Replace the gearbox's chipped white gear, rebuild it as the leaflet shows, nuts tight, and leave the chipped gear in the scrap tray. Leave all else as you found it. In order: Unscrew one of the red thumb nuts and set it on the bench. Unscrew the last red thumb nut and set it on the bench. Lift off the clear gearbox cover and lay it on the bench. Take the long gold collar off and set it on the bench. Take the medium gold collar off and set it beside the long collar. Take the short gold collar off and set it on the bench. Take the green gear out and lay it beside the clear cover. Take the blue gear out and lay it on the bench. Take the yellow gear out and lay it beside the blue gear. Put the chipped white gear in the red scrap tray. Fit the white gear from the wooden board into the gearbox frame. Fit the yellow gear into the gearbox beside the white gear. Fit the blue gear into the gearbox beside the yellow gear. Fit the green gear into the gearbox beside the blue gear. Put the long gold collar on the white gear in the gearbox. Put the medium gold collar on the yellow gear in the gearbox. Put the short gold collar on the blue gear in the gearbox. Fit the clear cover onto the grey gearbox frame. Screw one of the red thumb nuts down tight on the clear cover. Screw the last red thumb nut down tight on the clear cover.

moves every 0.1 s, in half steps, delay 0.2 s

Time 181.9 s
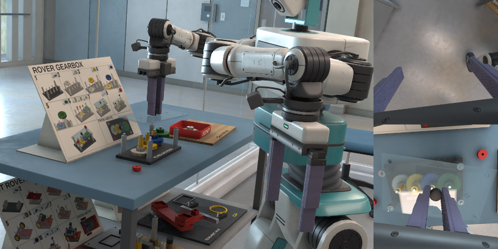C513 R480594669500600501556499583021e515541736 L551591478500600500474500597128e521532546

R499518493
R500506500
hold
R500498500500500500500
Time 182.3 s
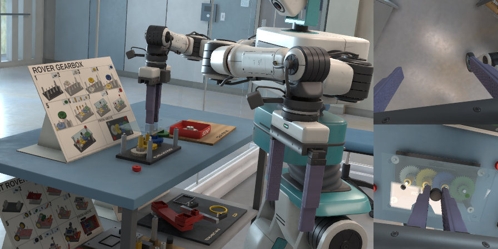C513 R479598664500600500541500591021e509544731 L551591478500600500474500597128e521532546

R500500500
R500506500
R500512500
R500514500
R500514500
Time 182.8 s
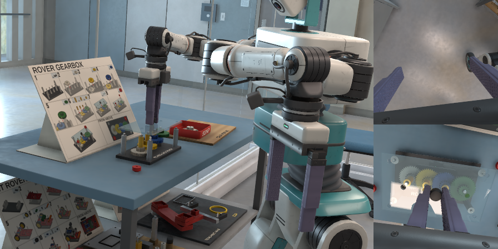C513 R479599664500600500541500591021e510544731 L551591478500600500474500597128e521532546

R500512500
R500512500
hold
R500502500
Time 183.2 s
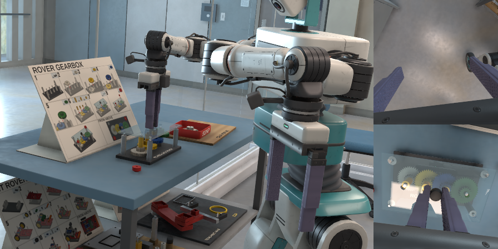C513 R479602664500600500541500591021e510545732 L551591478500600500474500597128e521532546

hold
hold
R500502500
R500506500500500500513
R500506500
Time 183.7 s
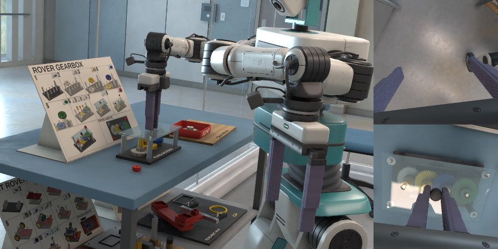C513 R479603664500600500541500591021e510545732 L551591478500600500474500597128e521532546

hold
hold
hold
hold
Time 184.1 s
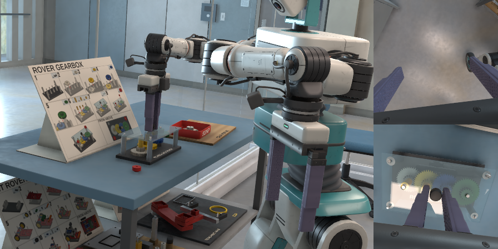C513 R479604664500600500541500591033e510546732 L551591478500600500474500597128e521532546

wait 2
R500468500
R500440504500504500500
R502438522500522500500
R505454543500546500500
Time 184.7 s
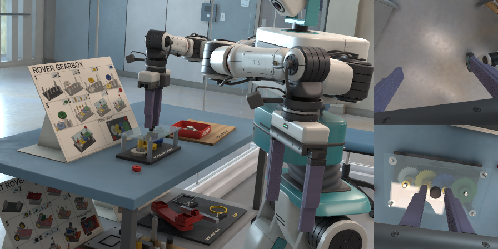C513 R479599664500600500542500591034e510545732 L551591478500600500474500597128e521532546

R504476565498572499500
R505498581498590499500
R506506589500598500500
R506508589501600498500
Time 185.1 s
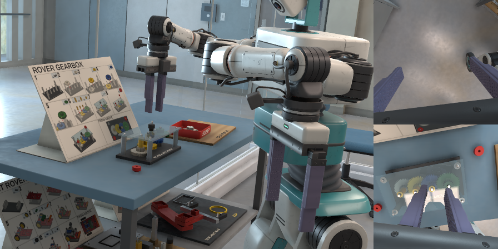C513 R480591675500600499576501565034e515541737 L551591478500600500474500597128e521532546

R507512587501598498500
R506518584500598500500
R503536576500600500500
R503556564500596500500
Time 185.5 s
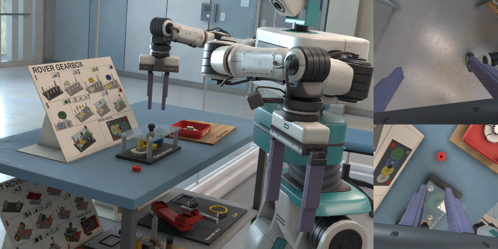C513 R481594695500600499600500495034e531540747 L551591478500600500474500597128e521532546

R502570544503580499500
R501574523502560501500
R502558510500538500500
R501534503500522500500
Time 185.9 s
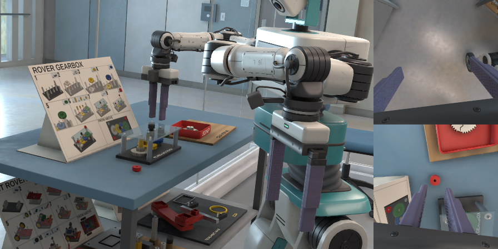C513 R481607707500600500575500434034e541538752 L551591478500600500474500597128e521532546

R498516499
hold
hold
hold
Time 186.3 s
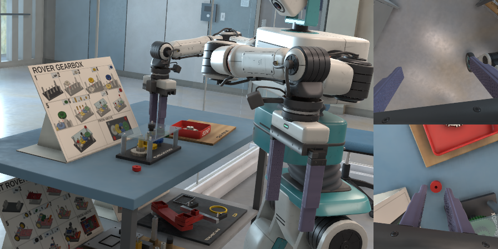C513 R481614708500600500565500424034e542538752 L551591478500600500474500597128e521532546

R500520500
R500540500
R500544500
R500536500
R500520500
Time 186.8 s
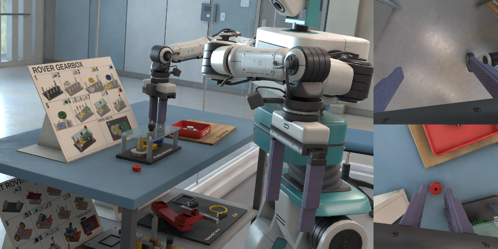C513 R482618708500600500565500424034e541539751 L551591478500600500474500597128e521532546

hold
hold
R500498500500500500466
hold
R500500500
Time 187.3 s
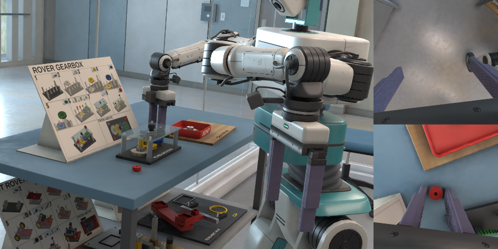C513 R482623708500600500565500424034e540540751 L551591478500600500474500597128e521532546

hold
hold
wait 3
R500482500
R500460500500498500500
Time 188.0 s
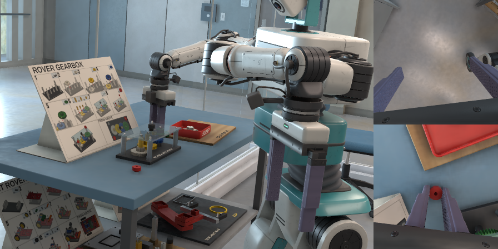C513 R482623708500600500565500424023e541540751 L551591478500600500474500597128e521532546

R501432498500490500500
R500412496500478500500
R498404487500454500500
R497410480501428498500
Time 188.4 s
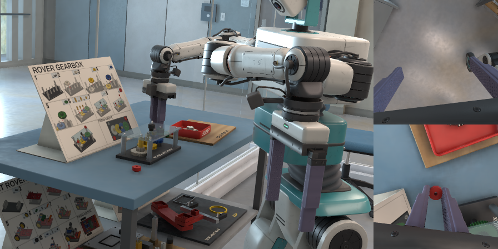C513 R482614707500600500568500426023e542538752 L551591478500600500474500597128e521532546

R496434478501408498500
R495462475501396498500
R494482472500394500500
R494494472500394500500e478500491 Le502500501
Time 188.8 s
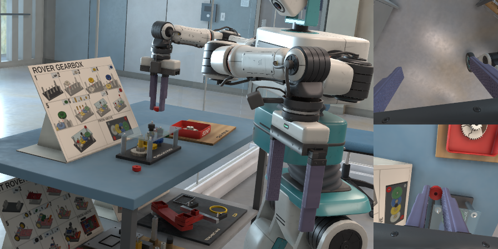C513 R481595704500600500595500468023e539538751 L551591478500600500474500597128e521532546

R494500472500392500500e477500492
R494500472500392500500e477502492
R496502473500394500500e477504492
R496500473500394500500e478504491
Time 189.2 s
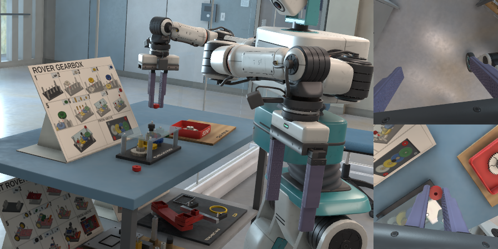C513 R480593698500600500588500548023e534539749 L551591478500600500474500597128e521532546

R496500473500394500500e478502491
R494504477500394500500
R495518484500398500500
R498530490500408500500
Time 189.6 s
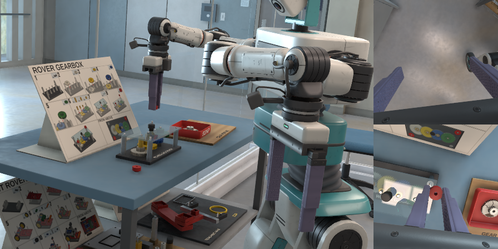C513 R479593692500600500525500597023e529539746 L551591478500600500474500597128e521532546

R500528496500432500500
R500520500501456503500
R500510500499478502500
R500502500500494500500
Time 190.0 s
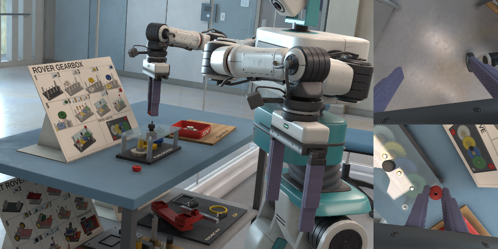C513 R478598689501600500459500591023e527541745 L551591478500600500474500597128e521532546

hold
hold
R500506500
R502514501
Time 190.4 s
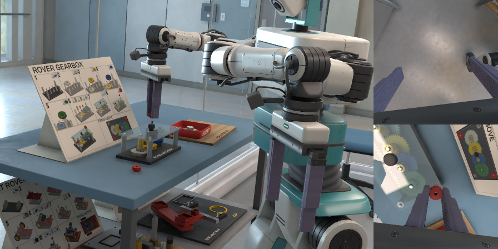C513 R478599689500600500450500587023e527541745 L551591478500600500474500597128e521532546

R502516501
R500514500
R500510500
hold
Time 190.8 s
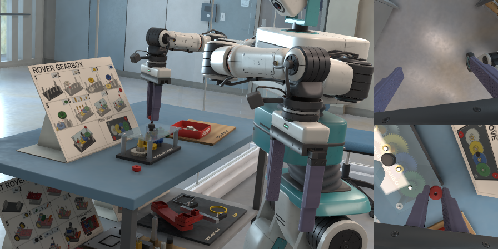C513 R478602689500600500450500587023e528541746 L551591478500600500474500597128e521532546

hold
R500502500500550500500
R498502499500600500500
R498502499500614500500
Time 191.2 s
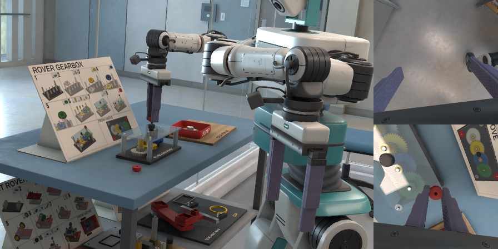C513 R478603689500600500450500587023e528542746 L551591478500600500474500597128e521532546

R498502499500616500500
R498502499500618500500
R498502499499618502500e501492503
R499502502499616502500
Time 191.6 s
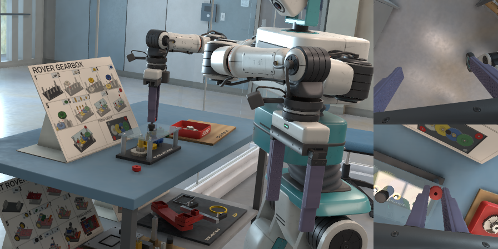C513 R478603689500600500529500596023e527542745 L551591478500600500474500597128e521532546

R499502502500616500500
R499502502500616500500
R499502502499616502500
R499502502499618502500
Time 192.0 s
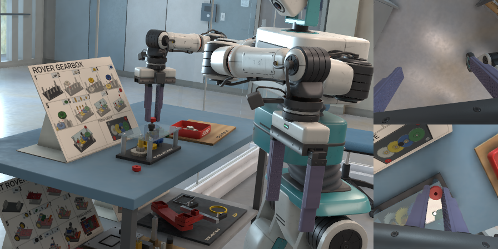C513 R478603689500600500593500538023e527541745 L551591478500600500474500597128e521532546

R499502502500618500500
R500502500500616500500
R500502500500616500500
R502502501500616500500
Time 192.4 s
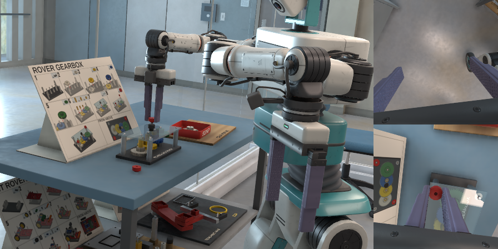C513 R478603689500600500587500451023e527542745 L551591478500600500474500597128e521532546

R502502501500616500500
R502502501500616500500e498496499
R502502501500616500500
R500502500500616500500
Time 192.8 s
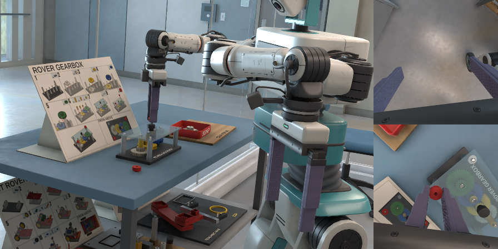C513 R478603689500600500517500401023e528542745 L551591478500600500474500597128e521532546

R500502500500618500500
R501502498500618500500
R501502498500616500500
R501502498500616500500
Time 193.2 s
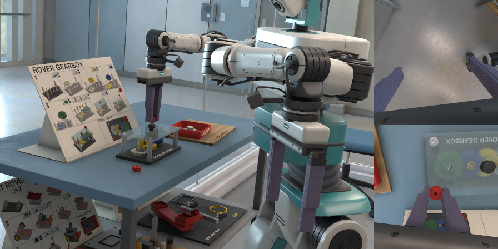C513 R478603689500600500434500425023e528542746 L551591478500600500474500597128e521532546

R501502498500610500511e499494502
R501502498500584500500
R501502498500544500500
R498500499500476500500
